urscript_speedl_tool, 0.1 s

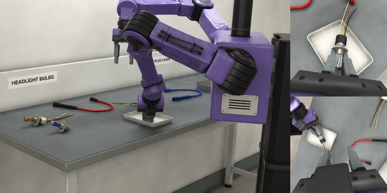R -69 334 1863, -3 97 -24, -99 1 14, 48. L 33 533 1775, -5 76 65, 100 0 9, 19. Base. Camera 557, 1 25 97, 100 -4 0

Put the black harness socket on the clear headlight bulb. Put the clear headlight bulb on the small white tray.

speedl(in_tool([0.000, 0.000, 0.000, 0.00, 0.00, 0.00]), a=5) # right
rq_move(124) # right
speedl(in_tool([0.000, 0.000, 0.000, 0.00, 0.00, 0.00]), a=5) # left
rq_move(255) # left
set_base([0.000, 0.000, 0.00])
